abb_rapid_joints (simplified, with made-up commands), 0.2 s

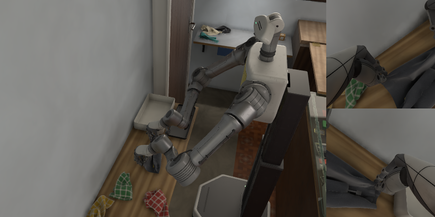R joints 47 14 -88 84 4 -74 100, 580 68 56, 7 1 -100, 100 0 7, 0, tips 17 43 135, 26 54 136, 6 53 135, -11 51 131. L joints 40 56 -89 104 -2 -52 102, 577 256 71, 7 0 -100, -100 -1 -7, 0, tips 17 -41 135, 26 -53 135, 6 -52 136, -12 -51 131. Torso joints 906. Base. Camera 178 1222 1371, 21 -72 -66, -96 -29 1
T_ROB_R: MoveAbsJ [46.6,14.3,-88.5,83.9,4.5,-73.7,100.0], v10, fine, tool0;
T_ROB_R: g_MoveTo 0.0;
T_ROB_R: Set_thumb [17.2,42.8,134.8];
T_ROB_R: Set_index [25.9,53.7,135.6];
T_ROB_R: Set_middle [5.8,53.0,135.0];
T_ROB_R: Set_ring [-11.3,51.3,131.1];
T_ROB_L: MoveAbsJ [40.5,56.4,-89.4,103.9,-1.7,-52.2,101.9], v10, fine, tool0;
T_ROB_L: g_MoveTo 0.0;
T_ROB_L: Set_thumb [16.9,-41.2,135.1];
T_ROB_L: Set_index [25.9,-52.5,135.1];
T_ROB_L: Set_middle [5.9,-52.0,135.9];
T_ROB_L: Set_ring [-11.6,-51.1,131.1];
Set_torso [905.6];
Set_base [0.0,0.0,0.0];

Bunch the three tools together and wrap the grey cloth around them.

T_ROB_R: MoveAbsJ [45.6,14.8,-89.2,86.1,1.4,-75.7,101.4], v60, fine, tool0;
T_ROB_R: Set_thumb [18.8,61.6,127.2];
T_ROB_R: Set_index [22.1,42.0,130.7];
T_ROB_R: Set_middle [6.0,48.2,132.9];
T_ROB_R: Set_ring [-11.3,51.6,130.8];
T_ROB_L: MoveAbsJ [39.2,58.0,-89.7,107.4,-5.8,-54.7,104.2], v100, fine, tool0;
T_ROB_L: Set_thumb [18.8,-61.6,127.9];
T_ROB_L: Set_index [22.7,-43.3,131.3];
T_ROB_L: Set_middle [5.6,-45.8,132.7];
T_ROB_L: Set_ring [-11.6,-51.8,130.9];
